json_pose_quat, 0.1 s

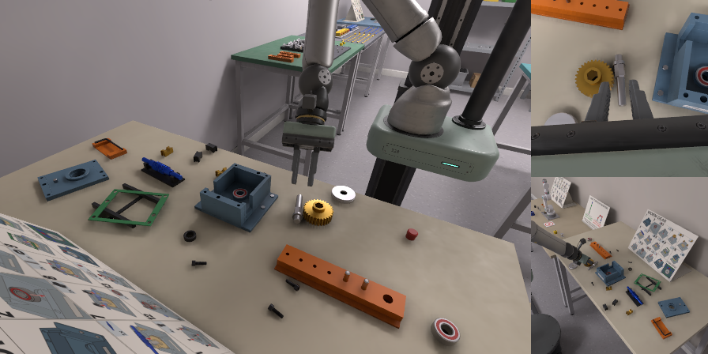R 445 -187 65, 64 20 -74, 30 -95 0, 24. Base. Camera 918 -42 421, -73 -36 -59, -47 88 4
{"arm": {"position": [0.445, -0.187, 0.065], "rotation": [0.056, -0.922, -0.144, -0.354], "gripper": 0.024}, "base": [0.000, 0.000, 0.000]}

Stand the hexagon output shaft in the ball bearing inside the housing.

{"arm": {"position": [0.445, -0.187, 0.062], "rotation": [0.056, -0.923, -0.144, -0.354]}}
